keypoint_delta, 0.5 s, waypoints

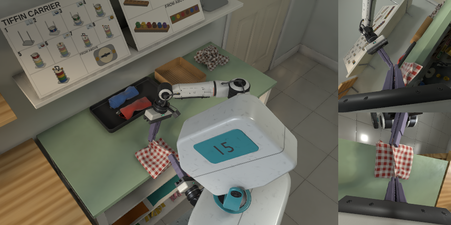R -76 1091 835, -25 94 -22, -71 -33 -62, 2. L 17 1116 746, -49 -18 85, 52 73 45, 3. Base. Camera 1942, 0 74 67, 100 0 0

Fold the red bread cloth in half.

R522524520491497492498499498 L510507508507526505514509511
